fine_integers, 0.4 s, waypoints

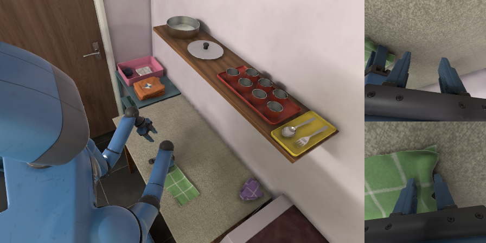R 446 164 13, 0 -1 -100, -1 100 -1, 32. L 452 340 129, 41 -23 -88, 73 67 16, 50. Base. Camera 122 -367 1147, 40 53 -75, 84 -54 7
44579,16385,1340,-133,31409,-171,3171,45218,34034,12928,11125,24107,-598,5034,0,0,0

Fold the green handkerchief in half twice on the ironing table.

44613,15866,1209,-131,31405,-175,2158,45238,34045,12918,11125,24110,-600,5034,-7,2,1
